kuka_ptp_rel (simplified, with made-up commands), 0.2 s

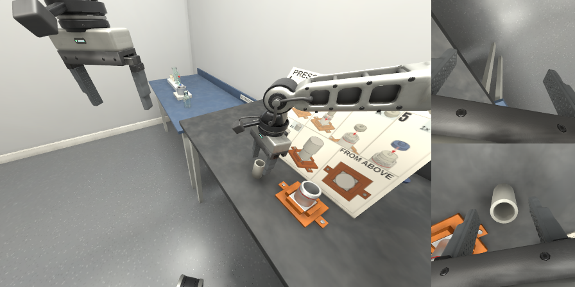R joints 109 24 -113 97 -74 73 -47, 441 -75 67, 1 0 -100, 91 41 1, 62. L joints 143 54 -117 104 123 -100 46, 380 260 267, 0 0 -100, 0 100 0, 110. Torso joints 334. Base. Camera 124 14 396, 75 12 -65, 16 -99 0

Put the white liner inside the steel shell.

R: PTP_REL {A1 -0.09, A2 -0.01, A3 -0.04, A4 -0.05, A5 -0.01, A6 -0.03, A7 -0.01}
R: GRIP(22.0)
